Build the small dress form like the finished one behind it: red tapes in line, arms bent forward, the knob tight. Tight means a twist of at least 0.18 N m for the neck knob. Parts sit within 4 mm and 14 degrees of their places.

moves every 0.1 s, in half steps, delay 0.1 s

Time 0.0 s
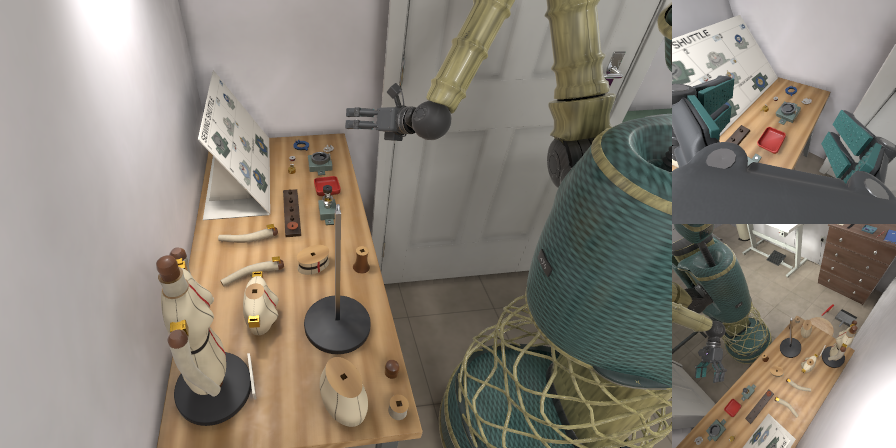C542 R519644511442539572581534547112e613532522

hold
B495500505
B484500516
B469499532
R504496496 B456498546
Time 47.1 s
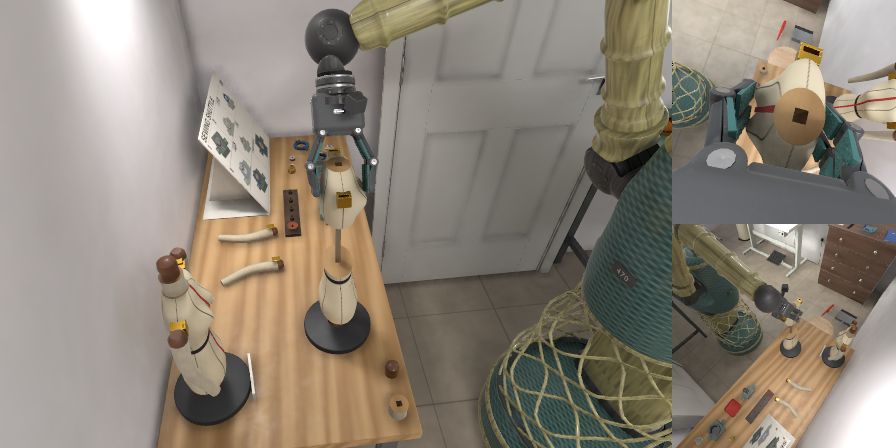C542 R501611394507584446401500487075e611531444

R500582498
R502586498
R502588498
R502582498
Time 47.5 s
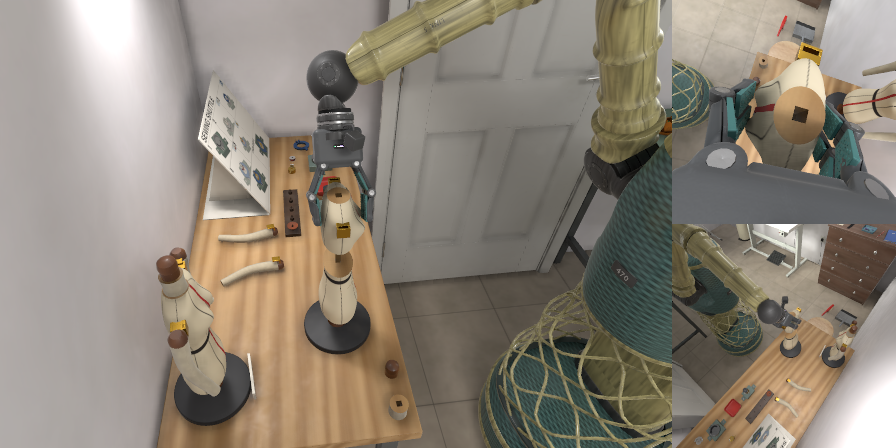C542 R501629395507583445401500487076e607533443

R502566498
R500544498
R500524498
hold
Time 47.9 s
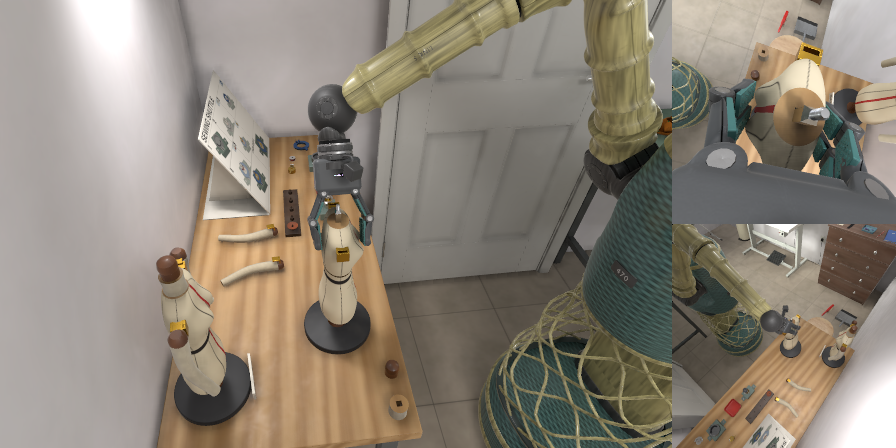C542 R501641394507584445401500487076e601536443

R502500498
hold
hold
R500498500
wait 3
R500500498500500500524
R502500498
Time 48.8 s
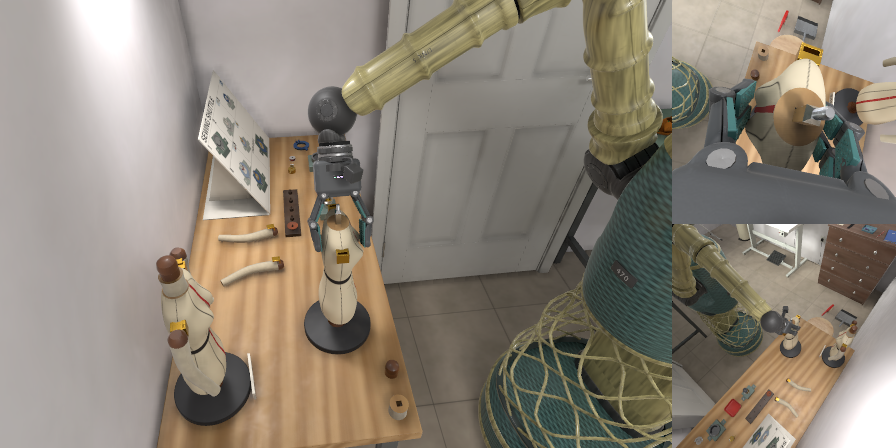C542 R501642394507584446401500487075e601537443

hold
hold
hold
R500498500
hold
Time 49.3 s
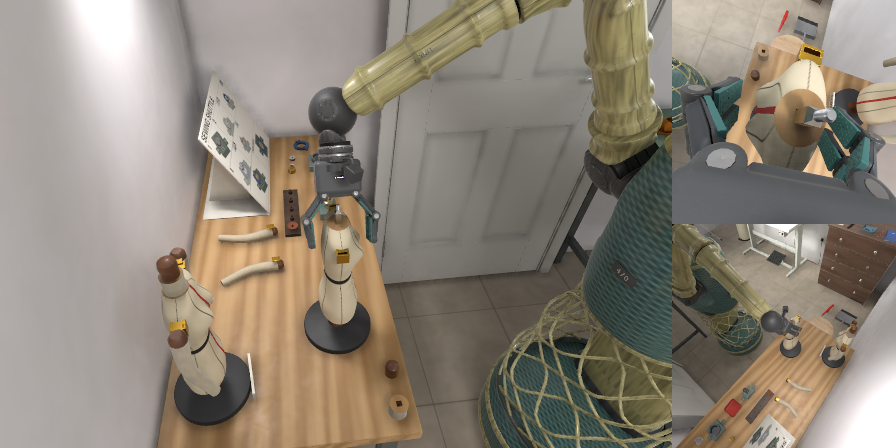C542 R501642394507584446401500487100e601537443

hold
hold
R497474510
R497446516496502502496
R499430486490506505500
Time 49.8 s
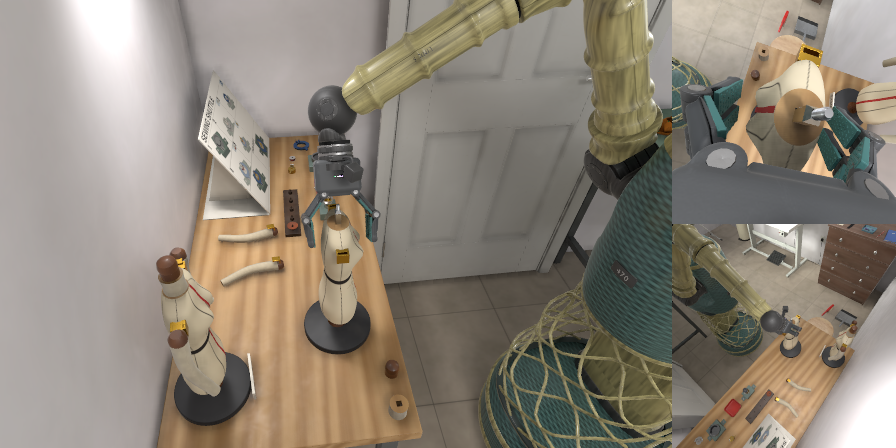C542 R500638396507583445401500487099e603535444

R504432446483508507494
R504440416479512506500
R505448406475514508495
R507458404473518508500
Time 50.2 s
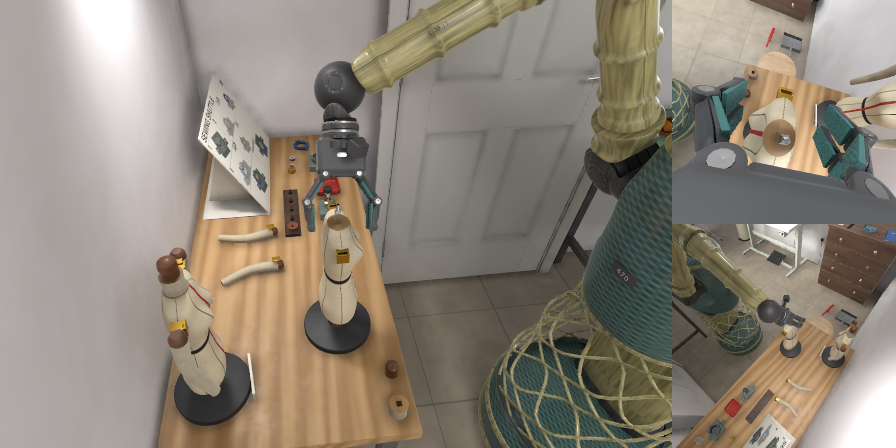C542 R501624383499576435400494495089e609532445

R509468406473520508495
R509486412475524508500
R510506423477528506495
R513526435482532505500e505494514
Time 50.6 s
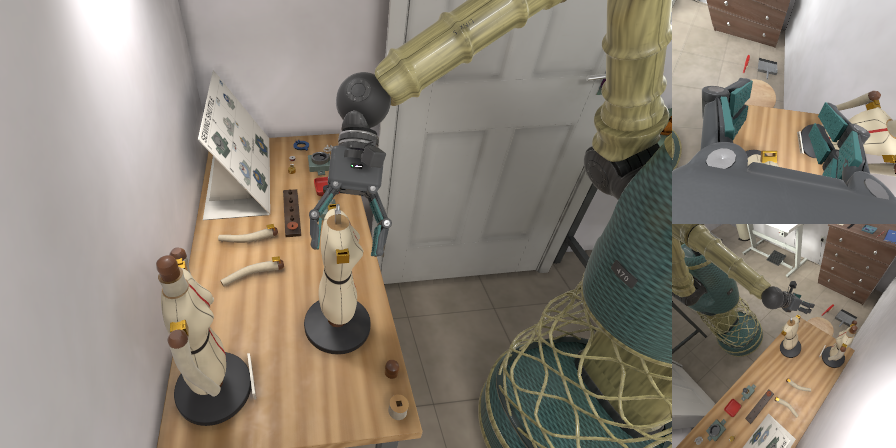C542 R503619366486564425401490510082e613530444

R516544445486534501495e499498514
R522560451490534497500e496502502
R525570456494534496496e495506488
R531578462501534492500
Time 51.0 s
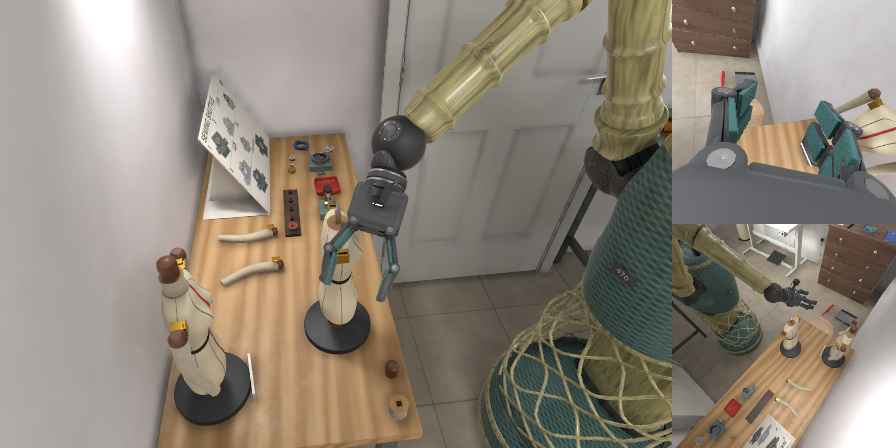C542 R506628354467556424406491534073e614530445

R534586470505534488497
R536590477511530485500
R536594481515526481500
R533596486518524479500e478520466
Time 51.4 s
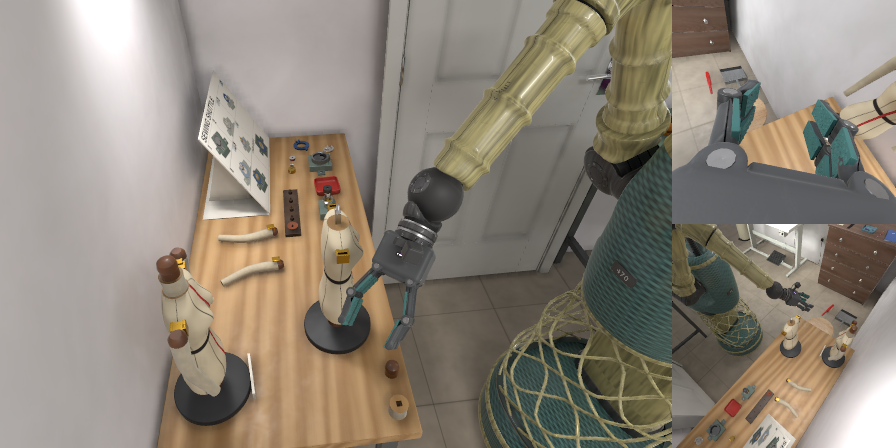C542 R513646347455562436417497556067e615531434

R533596492520520479497e430526529
R526578498517516483500e389534586
R520560500513512487500e384542598
R522554502511510485500e407544567
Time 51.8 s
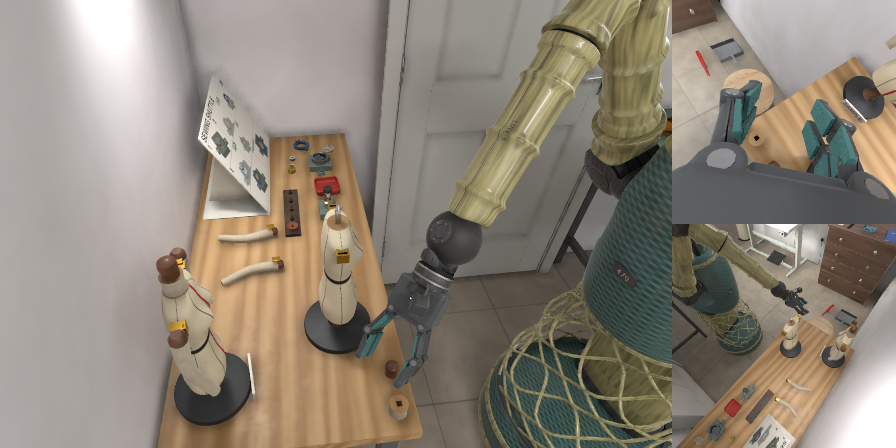C542 R519665345455576452426499568064e604537436

R524560498513510483500e425546534
R528576496517512481500e431550507
R528578498519514481500
R524564500515512483500
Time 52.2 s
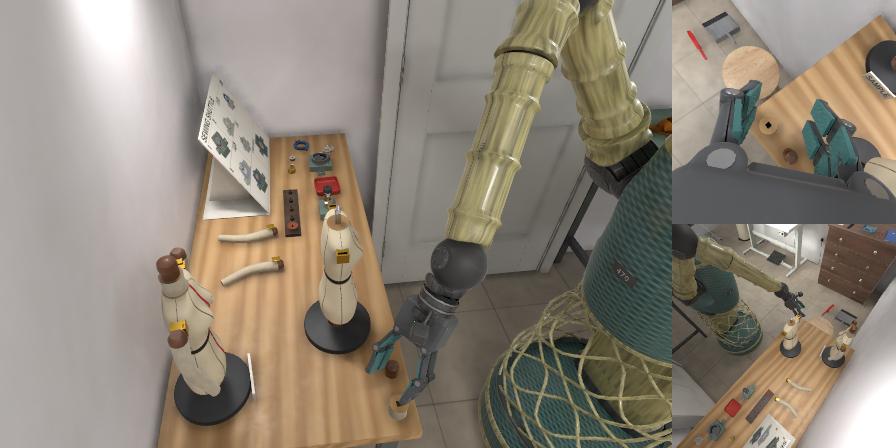C542 R525678345461585464432500574064e587546444

R518538499509506489500
R508516501504502494500
hold
hold
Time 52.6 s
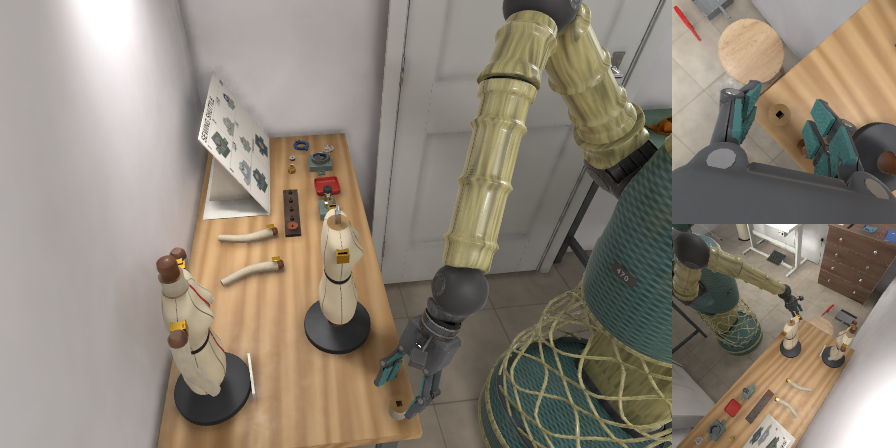C542 R529688345467591473437500577064e580552442

hold
hold
R496520498
R492540495500502500500
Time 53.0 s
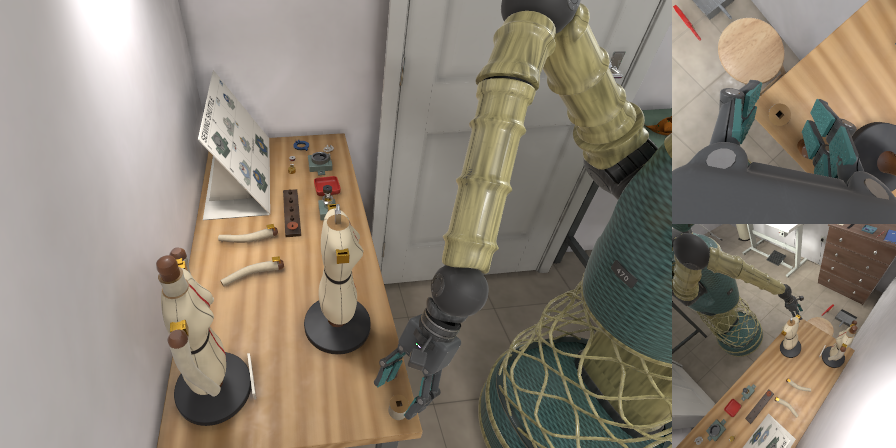C542 R528689345467591473437500577064e580553441

R494550496
R496546498498502502500
R500538500
R500530500
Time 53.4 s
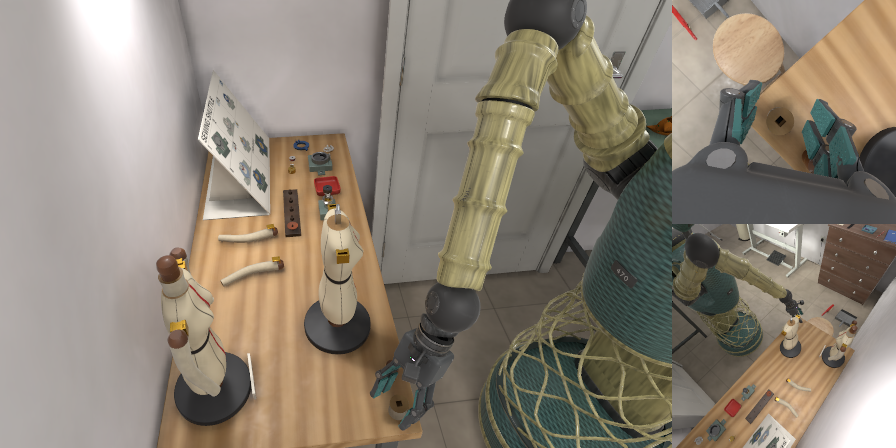C542 R527698345467590473438500578064e580555433

R500518498
hold
hold
R502498500500500500460
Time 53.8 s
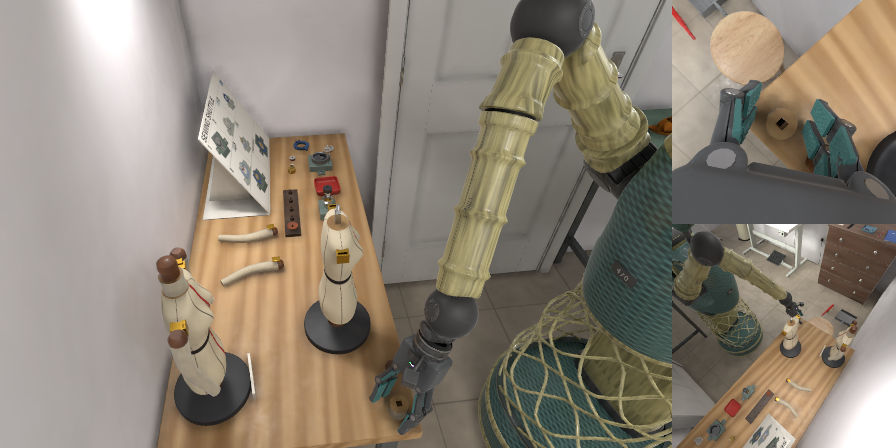C542 R527701344467590473438500578064e581556428

R500500500500500500460
R500500500500500500463
hold
hold
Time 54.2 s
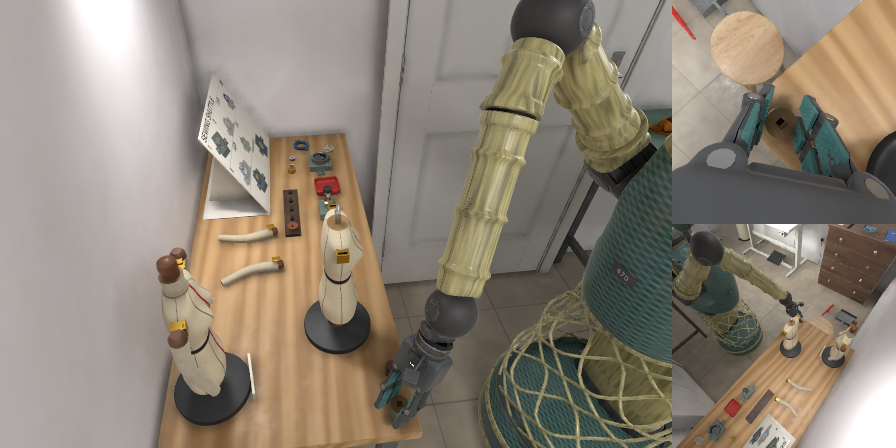C542 R527701344467590473438500578035e581556429

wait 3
R502468504
R505436508
R512412521
R518406529
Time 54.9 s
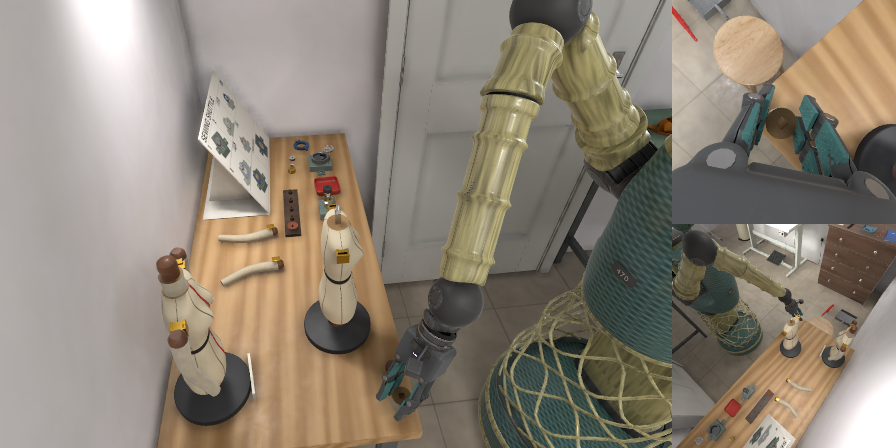C542 R528690347466590473438500578035e582552439

R521402536
R523402540502500498500
R521404542e518474602
R519404542e520480602
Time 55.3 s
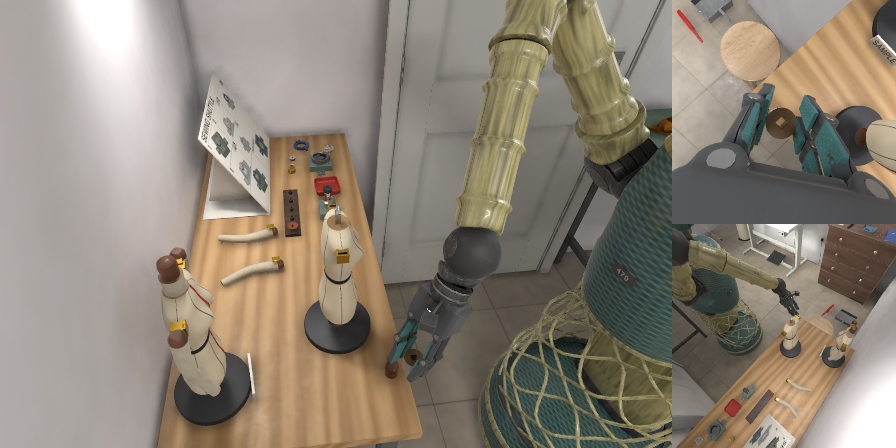C542 R532672354467590474438500578035e586545454

R517404543
R515404545
R511402545
R506406549
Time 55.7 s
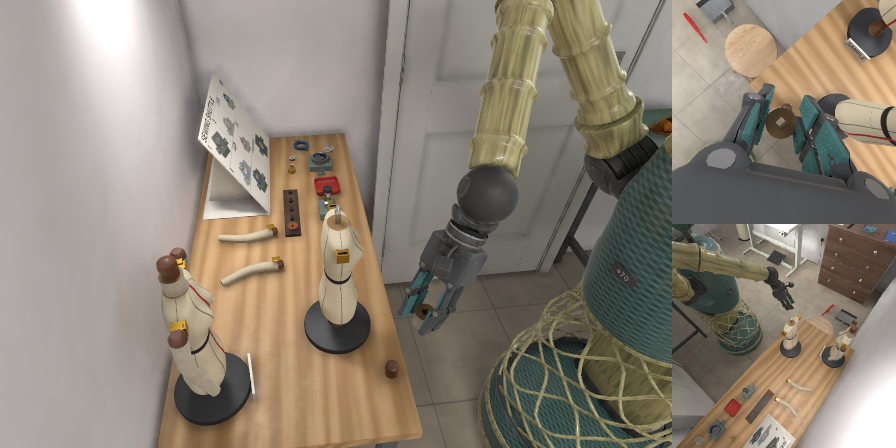C542 R536651363467590474438500578035e592541475

R500406550
R494408554
R482414559
R467420562
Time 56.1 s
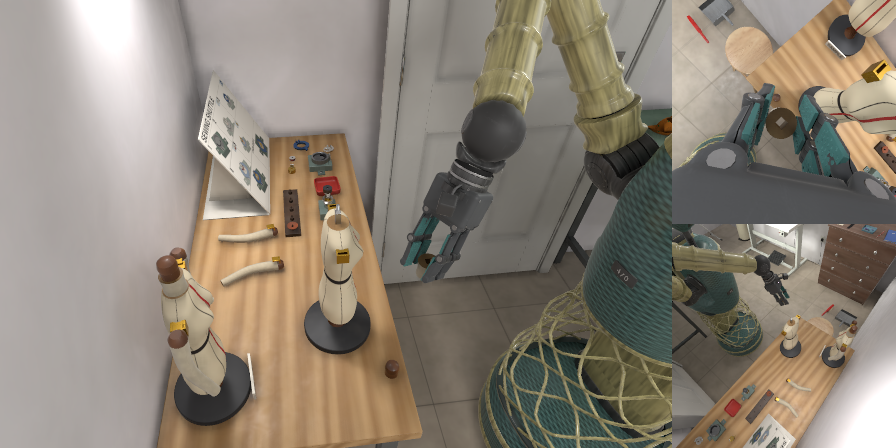C542 R535629376467591474437500578035e599540497

R455426561e488532573
R445430558502502500500e473544570
R434438553e474536548
R424444546500502500500
